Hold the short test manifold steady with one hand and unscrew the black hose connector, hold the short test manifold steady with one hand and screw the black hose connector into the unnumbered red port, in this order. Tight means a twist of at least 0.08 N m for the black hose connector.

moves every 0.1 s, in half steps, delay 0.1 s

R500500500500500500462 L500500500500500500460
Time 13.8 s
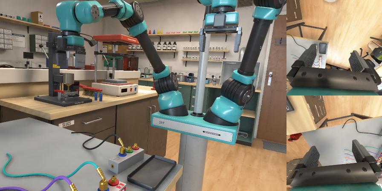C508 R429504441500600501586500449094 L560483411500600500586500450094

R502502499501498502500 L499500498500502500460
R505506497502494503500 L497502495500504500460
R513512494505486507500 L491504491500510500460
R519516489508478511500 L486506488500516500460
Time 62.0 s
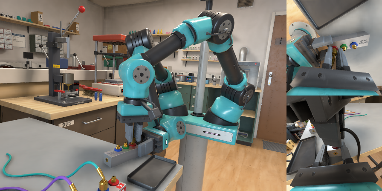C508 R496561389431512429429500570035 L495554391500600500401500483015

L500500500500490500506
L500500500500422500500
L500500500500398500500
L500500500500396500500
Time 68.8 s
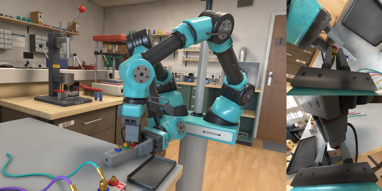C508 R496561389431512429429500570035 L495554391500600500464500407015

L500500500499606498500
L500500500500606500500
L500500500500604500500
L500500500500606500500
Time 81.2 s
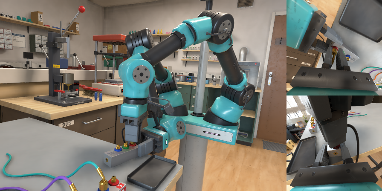C508 R496561389431512429429500570035 L495554391500600500452500412015

L500500500500604500500
L500500500500606500500
L500500500498606501500
L500500500498602501500
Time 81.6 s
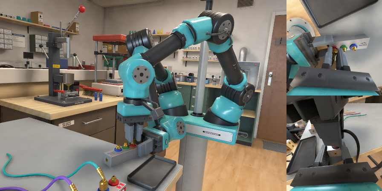C508 R496561389431512429429500570035 L495554391500600500404500473015

L500500500499570498500
L500500500500528500500
hold
L500500500500500500500
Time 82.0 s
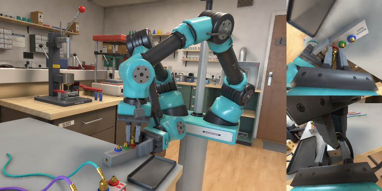C508 R496561389431512429429500570035 L495554391500600500400500504015

hold
L500500500500496500510
L500500500500464500506
L500500500500422500500
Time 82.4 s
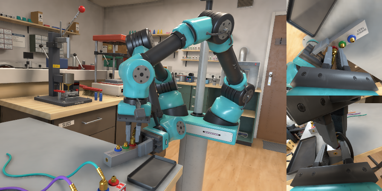C508 R496561389431512429429500570035 L495554391500600500400500492021

L500500500500400500500
L500500500500396500500
L500500500500396500500
L500500500500396500500
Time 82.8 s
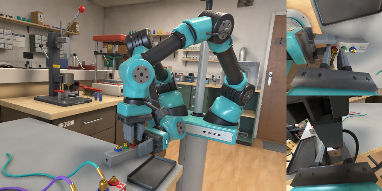C508 R496561389431512429429500570035 L495554391500600500434500425021

L500500500501394502500
L500500500501396502500
L500498500500436500488
L500500500500520500500
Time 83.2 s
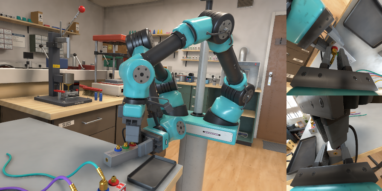C508 R496561389431512429429500570035 L495554391500600499496499400017

L500500500500582500500
L500500500500602500500
L500500500499606498500
L500500500499606498494
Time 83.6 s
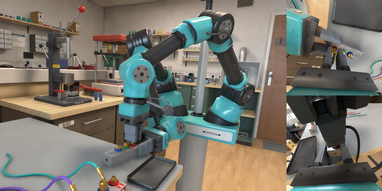C508 R496561389431512429429500570035 L495554391500600500433500426015

L500500500500606500500
L500500500500604500500
L500500500500590500510
L500500500500516500506
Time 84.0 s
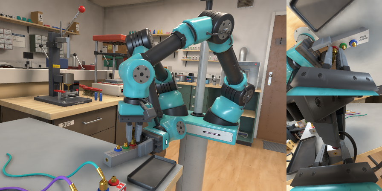C508 R496561389431512429429500570035 L495554391500600500400500493019

L500500500500436500500
L500500500500402500500
L500500500500396500500
L500500500500396500500
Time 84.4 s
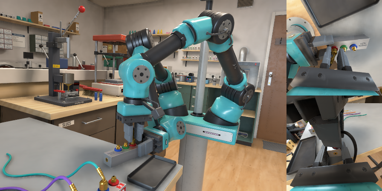C508 R496561389431512429429500570035 L495554391500600500423500437020

L500500500500394500500
L500500500500396500500
L500500500501396502488
L500500500501452502500
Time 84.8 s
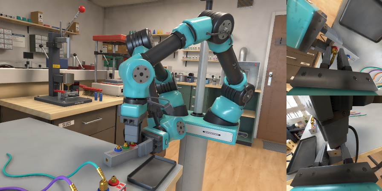C508 R496561389431512429428500570035 L495554391500600500492500400016

L500500500500536500500
L500500500499588498500
L500500500499604498500
L500500500500606500494
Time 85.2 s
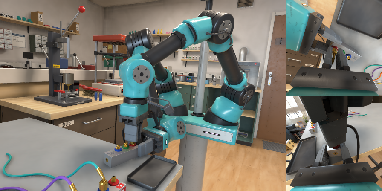C508 R496561389431512429429500570035 L495554391500600500445500416014

L500500500500606500500
L500500500500604500500
L500502500500604500500
L500500500500578500510
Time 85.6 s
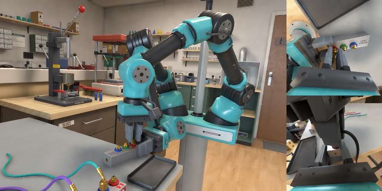C508 R496561389431512429429500570035 L495554391500600500402500481014

L500500500500498500506
L500500500500428500500
L500500500500400500500
L500500500500394500500
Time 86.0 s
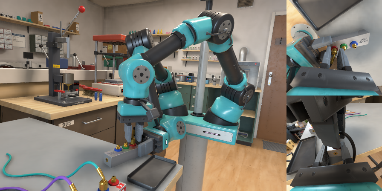C508 R496561389431512429428500570035 L495554391500600500413500450020

L500500500500394500500
L500500500500396500500
L500500500500396500500
L500500500500402500488
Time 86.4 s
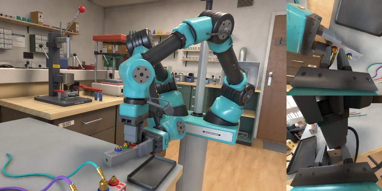C508 R496561389431512429428500570035 L495554391500600500476500403021

L500500500500466500500
L500500500500550500500
L500500500500596500500
L500500500500604500500
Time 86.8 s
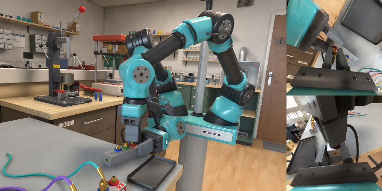C508 R496561389431512429429500570035 L495554391500600500459500409014

L500500500500606500494
L500500500499604498500
L500500500499604498500
L500500500500604500500
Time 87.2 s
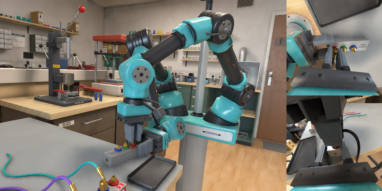C508 R496561389431512429429500570035 L495554391500600500406500465014

L500500500500566500510
L500500500500482500506
L500500500500418500500
L500500500501396502500
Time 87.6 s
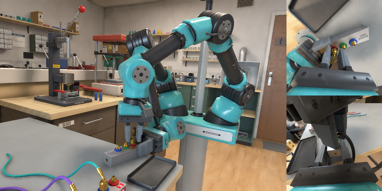C508 R496561389431512429428500570035 L495554391500600500407500464020

L500500500501396502500
L500500500500394500500
L500500500500396500500
L500500500500396500500
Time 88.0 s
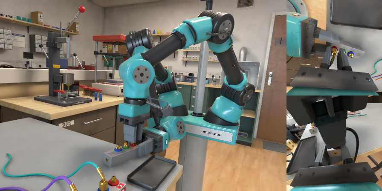C508 R496561389431512429428500570035 L495554391500600500461500408020

L500500500500410500489
L500502500500484500500
L500502500500562500500
L500502500500600500500
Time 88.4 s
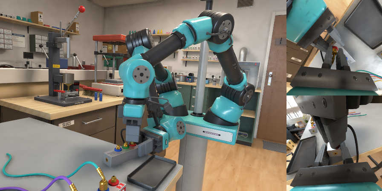C508 R496561389431512429428500570035 L495554391500600500484500401015

L500502500500606500500
L500502500499606498494
L500502500499606498500
L500502500500606500500
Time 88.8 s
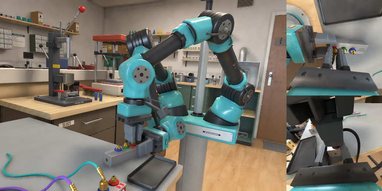C508 R496561389431512429429500570035 L495554391500600500418500443014

L500502500500604500500
L500502500500578500500
L500502500500536500500
hold
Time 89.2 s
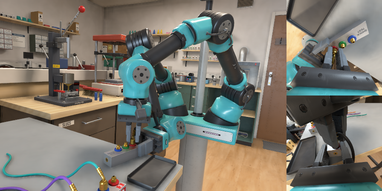C508 R496561389431512429428500570035 L495554391500600500400500504014

hold
hold
L500502500500462500510
L500502500500426500506
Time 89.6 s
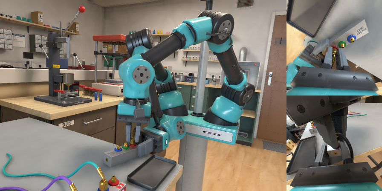C508 R496561389431512429428500570035 L495554391500600500400500493014

L500502500500412500500
L500502500500410500500
L500502500500412500500
L500502500500412500500
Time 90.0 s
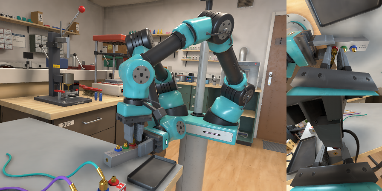C508 R496561389431512429428500570035 L495555391500600500426500433020

L500500500500412500500
L500500500501422502479
L500500500501478502500
L500500500500536500500
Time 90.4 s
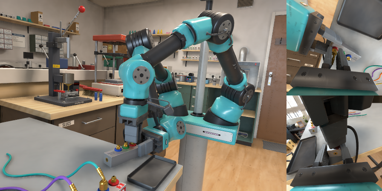C508 R496561389431512429428500570035 L495555391499600500463500407015

L500500500499560498500
L500500500500564500500
L500500500500564500500
L500500500500564500500
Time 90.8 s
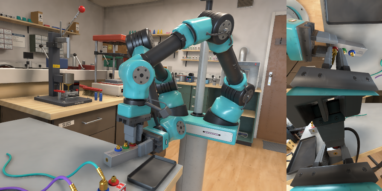C508 R496561389431512429429500570035 L495555391500600500425500434015

L500500500500564500500
L500500500500560500500
L500500500500536500500
hold
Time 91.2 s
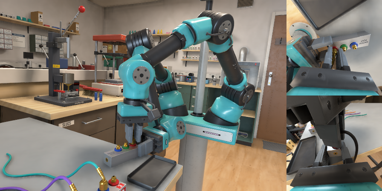C508 R496561389431512429429500570035 L495555391500600500405500469015

hold
hold
hold
hold
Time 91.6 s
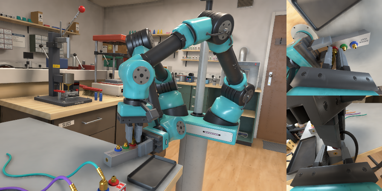C508 R496561389431512429429500570035 L495555391500600500405500469015

hold
hold
hold
hold
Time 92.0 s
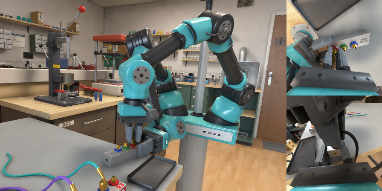C508 R496561389431512429429500570035 L495555391500600500405500469015

hold
L500500500500510500500
L500500500500520500500
L500500500500518500500
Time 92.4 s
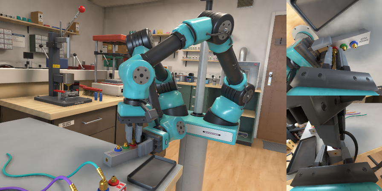C508 R496561389430512429429500570035 L495555391500600500403500476015

L500500500500514500500
hold
hold
hold
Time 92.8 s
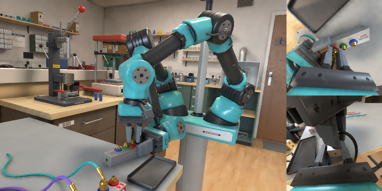C508 R496561389430512429429500570035 L495555391500600501402500481015

hold
hold
L500500500498502501510
L500500500498502501507
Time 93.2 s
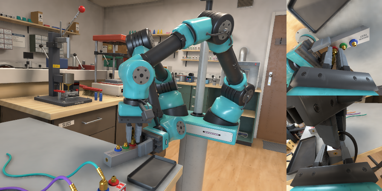C508 R496561389430512429429500570035 L495555391500600500402500482019

L500500500500500500500
L500500500
hold
L500496500500498500500
R500500500500500500512 L500490500500494500518
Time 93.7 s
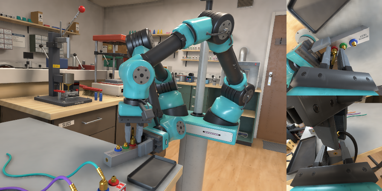C508 R496561389431512429428500570035 L495555391500600500402500482022

L500482500500482500500
L500476500500470500500
L500464500500462500500
R503496500 L500454500500460500500
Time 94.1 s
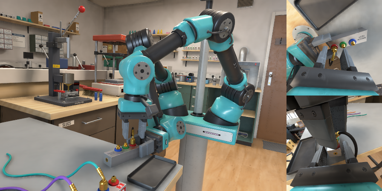C508 R496561389431512429428500570047 L495550391500600500406500466040

R509486509 L500446500500464500500
R517474517500500500513 L500444500502472499500
R528466529 L500446500502480499500
R538460539 L500452500500488500500
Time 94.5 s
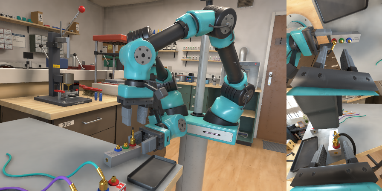C508 R499557392431512429428500570057 L495538391500600500418500443040

R542462542 L500460500
R537468538 L500470500500498500500
R524480527 L500484500
R515488514 L500492500
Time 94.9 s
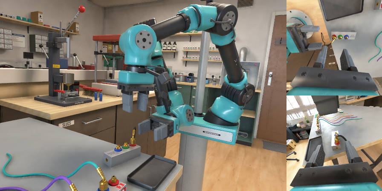C508 R507549401431512429428500570060 L495531391500600500420500440040

R506496505
R501498502 L500498500
hold
hold
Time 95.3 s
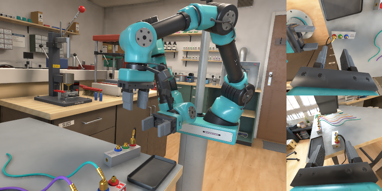C508 R509548402431512429428500570060 L495530391500600500420500440040

hold
hold
hold
hold
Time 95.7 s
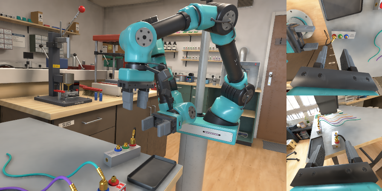C508 R508548402431512429428500570060 L495530391500600500420500440040

hold
hold
hold
hold
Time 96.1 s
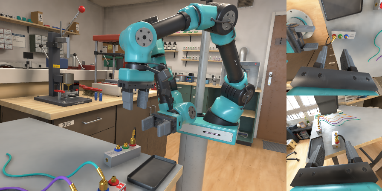C508 R508548402431512429428500570060 L495530391500600500420500440040

hold
hold
hold
hold
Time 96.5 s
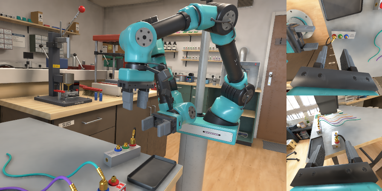C508 R508548402431512429428500570060 L495530391500600500420500440040

hold
hold
hold
hold
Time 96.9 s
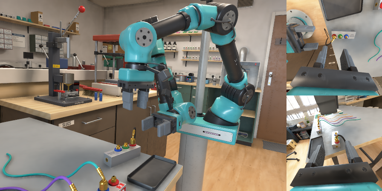C508 R508548402431512429428500570060 L495530391500600500420500440040

hold
hold
hold
hold
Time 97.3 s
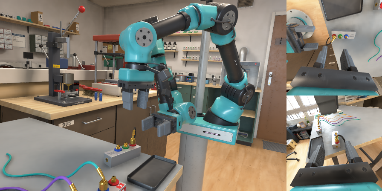C508 R508548402431512429428500570060 L495530391500600500420500440040

hold
hold
hold
hold
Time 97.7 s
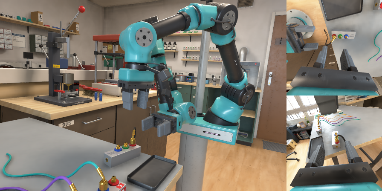C508 R508548402431512429428500570060 L495530391500600500420500440040

hold
hold
hold
hold
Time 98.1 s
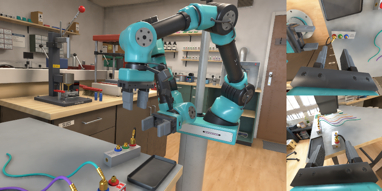C508 R508548402431512429428500570060 L495530391500600500420500440040

hold
hold
hold
hold
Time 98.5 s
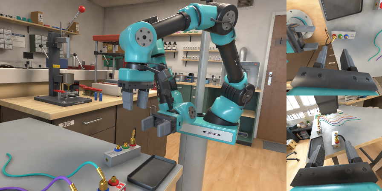C508 R508548402431512429428500570060 L495530391500600500420500440040

hold
hold
hold
hold
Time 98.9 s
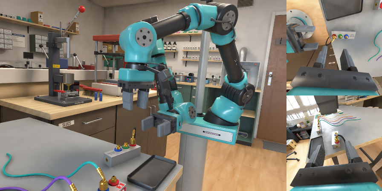C508 R508548402431512429428500570060 L495530391500600500420500440040

hold
hold
hold
hold
